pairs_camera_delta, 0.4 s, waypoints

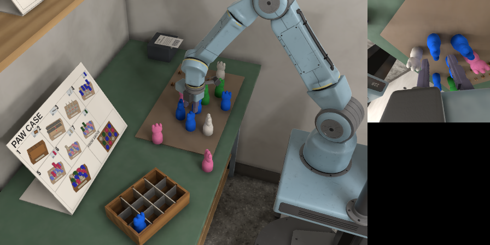R 38 -50 1444, -1 73 68, -71 -48 51, 35. Base. Camera 1866, 1 -73 -68

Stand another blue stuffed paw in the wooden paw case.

position x=-4 y=+33 z=+32 | base forward=+0 left=+0 turn_left=+0.0
